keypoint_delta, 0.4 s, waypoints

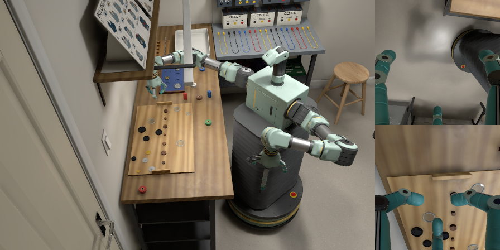R -281 1337 1617, 1 100 0, 84 -1 -54, 47, tips 0 -32 132, 27 16 133, -27 16 133. L 282 1240 912, 0 100 0, -61 0 79, 142, tips 0 82 147, 71 -41 147, -71 -41 147. Base. Camera 1451, -5 71 71, 100 6 0

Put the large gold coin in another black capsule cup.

R502499501496499502504499497t500499500i500500500m500500500 L502499501500500499500500499 B547575609
